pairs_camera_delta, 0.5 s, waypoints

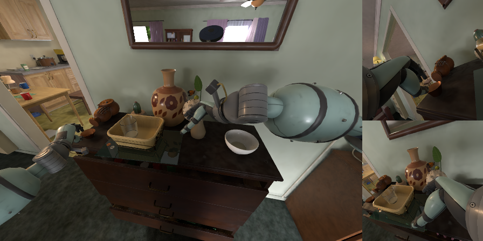R 17 6 421, -69 54 49, 17 -54 83, 87, tips 15 -4 124, 21 98 126, 4 98 126, -13 98 121. L -494 67 592, -27 20 94, 31 94 -11, 20, tips 15 -30 124, 24 -64 125, 6 -65 125, -10 -40 66. Camera 458, 0 -84 -54

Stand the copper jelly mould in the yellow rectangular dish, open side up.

R: position x=+0 y=+0 z=+0 thumb thumb_x=+0 thumb_y=+0 thumb_z=+0 middle middle_x=+0 middle_y=+0 middle_z=+0 ring ring_x=+0 ring_y=+0 ring_z=+0 | L: position x=-5 y=+6 z=+9 rotation rx=-1.1 ry=-2.0 rz=+2.3 grip=+1 thumb thumb_x=+0 thumb_y=+0 thumb_z=+0 index index_x=+0 index_y=+0 index_z=+0 middle middle_x=+0 middle_y=+0 middle_z=+0 ring ring_x=+0 ring_y=+0 ring_z=+0
